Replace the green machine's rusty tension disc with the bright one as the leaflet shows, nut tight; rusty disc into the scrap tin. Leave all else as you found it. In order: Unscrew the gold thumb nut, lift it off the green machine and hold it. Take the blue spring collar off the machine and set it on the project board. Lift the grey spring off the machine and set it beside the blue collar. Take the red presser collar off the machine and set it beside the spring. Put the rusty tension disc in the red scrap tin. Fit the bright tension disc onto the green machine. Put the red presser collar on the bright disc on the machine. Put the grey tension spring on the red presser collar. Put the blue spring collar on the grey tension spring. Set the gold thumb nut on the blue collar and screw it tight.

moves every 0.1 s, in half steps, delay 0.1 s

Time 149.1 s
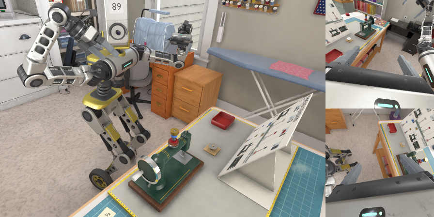C534 R452574445567571521562462432110e374594437 L521588519470535411406503534110e534632603

hold
R500496500 L500496500
R500486500e500486500 L500486500e500486500
R500474500e501474498 L500474500e500472500
R500462500e500462500 L500462500e500462500
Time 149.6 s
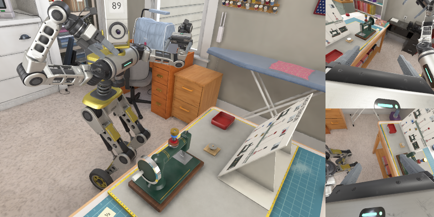C534 R452572445567571521562461432110e374593438 L521585519470534411406503534110e534630603

R500452500e499450504 L500452500e501454498
R500448500e498448506 L500448500e501450496
R500452500e499452502 L500452500e501454498
R500458500e500458500 L500458500e500458500
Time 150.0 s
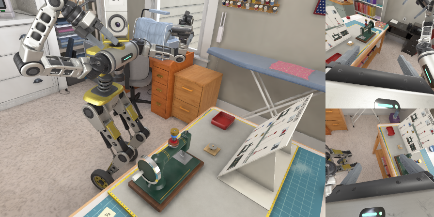C534 R452561445567571521562462432110e373582438 L521575519470534411406503534110e535620603

R500460500e500462500 L500460500e499460502
R500460500e500462500 L500462500e500462500
R500460500e500460500 L500462500e500462500
R500462500e501462498 L500462500e499462502
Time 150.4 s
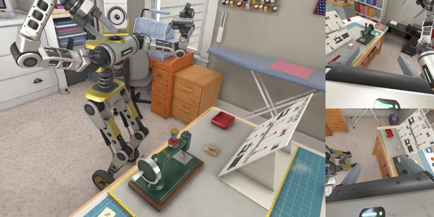C534 R452552445567571521562462432110e373573438 L521566519470535411406503534110e535611603

R500462500e501462498 L500460500e499460502
R500460500e500460500 L500460500e500460500
R500462500e500462500 L500462500e500462500
R500464500e500464500 L500464500e500464500
